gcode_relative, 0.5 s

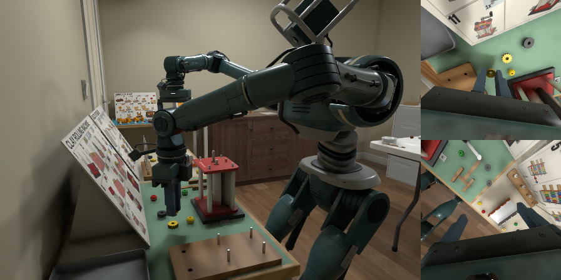R 456 -251 225, 0 1 -100, 87 -49 0, 110. L 546 163 77, 0 0 -100, -56 -83 0, 20. Base. Camera 633 746 372, -29 -93 -22, -95 30 -1

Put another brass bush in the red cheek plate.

T2 G91 G1 X-64.4 Y-42.3 Z88.5 A0.3 B-0.1 C-17.0 S0.0
